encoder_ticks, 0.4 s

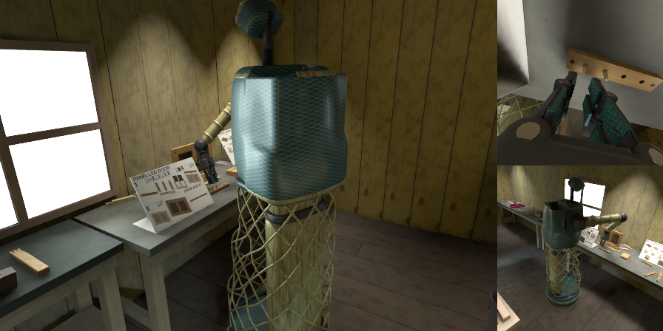R joints 98 12 44 95 116 59 43, 625 0 88, -32 -12 -94, 37 -93 0, 22. Torso joints 819. Base. Camera -1017 830 738, 79 -53 -29, -57 -82 -4
3168,2181,2553,3125,3368,2719,2542,22,819,0,0,2048

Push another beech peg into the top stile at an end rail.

3139,2171,2545,3102,3356,2706,2540,22,819,0,0,2048
